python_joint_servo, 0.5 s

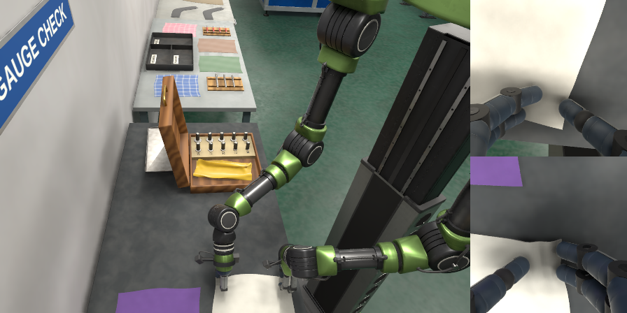R joints -13 3 74 38 -59 109, 481 -68 17, 0 0 -100, -35 -94 0, 24, tips 0 -26 145, 12 16 147, -12 14 147. L joints -29 -13 91 41 -75 89, 300 20 17, 0 1 -100, -35 -94 -1, 23, tips 0 18 146, 12 -14 147, -12 -28 147. Torso joints 841. Base. Camera 754 387 1015, -39 -64 -66, -88 46 7
right.servo_j([-0.228, 0.056, 1.300, 0.670, -1.033, 1.902])
right.gripper.move(0.024)
right.move_thumb(0.000, -0.026, 0.145)
right.move_index(0.012, 0.016, 0.147)
right.move_middle(-0.012, 0.014, 0.147)
left.servo_j([-0.508, -0.228, 1.590, 0.707, -1.312, 1.554])
left.gripper.move(0.023)
left.move_thumb(0.000, 0.018, 0.146)
left.move_index(0.012, -0.014, 0.147)
left.move_middle(-0.012, -0.028, 0.147)
torso.move(0.841)
base.move(0.000, 0.000, 0.000)

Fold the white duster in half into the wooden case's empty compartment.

right.servo_j([-0.229, 0.059, 1.292, 0.673, -1.031, 1.899])
right.gripper.move(0.014)
right.move_thumb(0.000, -0.026, 0.146)
right.move_index(0.012, 0.005, 0.147)
right.move_middle(-0.012, 0.003, 0.147)
left.servo_j([-0.508, -0.227, 1.584, 0.704, -1.310, 1.552])
left.gripper.move(0.009)
left.move_thumb(0.000, 0.010, 0.145)
left.move_index(0.012, -0.004, 0.147)
